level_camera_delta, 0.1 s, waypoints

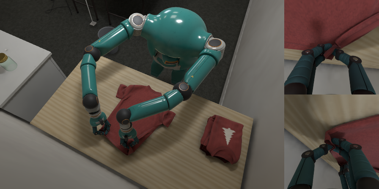R -206 916 216, 12 91 -41, 72 20 66, 0, tips 0 -5 143, 12 7 145, -12 8 145. L -54 915 148, 8 92 -38, 99 -11 -6, 0, tips 0 5 143, 12 -7 145, -12 -6 145. Base. Camera 950, 1 90 44, 100 -1 0

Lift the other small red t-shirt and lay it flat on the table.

R500500500500500500501t500507497i500493497m500493497 L498501499500500500500t500493497i500505497m500506497 B500500500
